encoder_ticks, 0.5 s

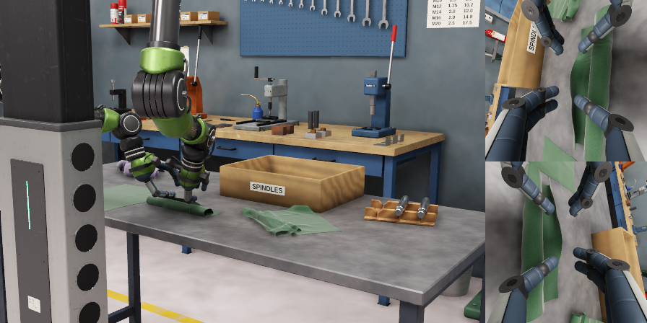R joints -26 -25 100 17 -64 3, 358 -40 60, 67 42 -62, 68 -1 73, 23, tips 0 -20 145, 12 19 147, -12 20 147. L joints -23 -25 100 18 -65 -1, 359 52 61, 66 -43 -62, -68 0 -73, 23, tips 0 21 145, 12 -19 146, -12 -19 147. Torso joints 839. Base. Camera -971 -1190 458, 79 59 -17, 60 -80 0
1752,1765,3183,2241,1324,2082,23,0,-20,145,12,19,147,-12,20,147,1792,1759,3187,2250,1313,2035,23,0,21,145,12,-19,146,-12,-19,147,839,0,0,2048

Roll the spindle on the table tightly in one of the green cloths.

1746,1768,3156,2244,1351,2080,23,0,-20,145,12,19,147,-12,19,147,1787,1760,3161,2254,1340,2030,23,0,21,145,12,-19,146,-12,-20,146,839,0,0,2048
